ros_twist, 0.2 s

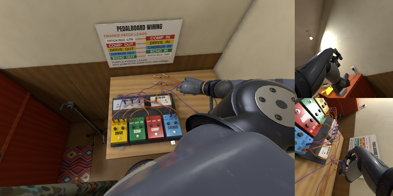R 308 -432 231, 40 -39 -83, 72 69 3, 0, tips 20 36 106, 19 55 108, 7 45 62, -11 43 56, -22 42 51. L 521 285 485, 86 0 -50, -50 0 -86, 33, tips 15 -13 110, 15 -80 110, 7 -43 74, -10 -40 66, -21 -39 60. Base. Head -36 58. Camera 106 -41 789, 43 -31 -85, -59 -81 0

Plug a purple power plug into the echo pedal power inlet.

right_twist: {linear: {x: 0.041, y: 0.089, z: -0.006}, angular: {x: -0.13, y: -0.13, z: 0.15}}
right_gripper: {position: 0.000}
right_thumb: {thumb_x: 0.003, thumb_y: 0.015, thumb_z: -0.008}
right_index: {index_x: 0.003, index_y: -0.008, index_z: -0.008}
right_middle: {middle_x: 0.000, middle_y: 0.000, middle_z: 0.000}
right_ring: {ring_x: 0.000, ring_y: 0.000, ring_z: 0.000}
right_little: {little_x: 0.000, little_y: 0.000, little_z: 0.000}
left_twist: {linear: {x: 0.000, y: 0.000, z: 0.000}, angular: {x: 0.00, y: 0.00, z: 0.00}}
left_gripper: {position: 0.034}
left_thumb: {thumb_x: 0.000, thumb_y: 0.000, thumb_z: 0.000}
left_index: {index_x: 0.000, index_y: 0.000, index_z: 0.000}
left_middle: {middle_x: 0.000, middle_y: 0.000, middle_z: 0.000}
left_ring: {ring_x: 0.000, ring_y: 0.000, ring_z: 0.000}
left_little: {little_x: 0.000, little_y: 0.000, little_z: 0.000}
cmd_vel: {linear: {x: 0.000, y: 0.000}, angular: {z: 0.00}}
head: {pan: 0.00, tilt: 0.00}
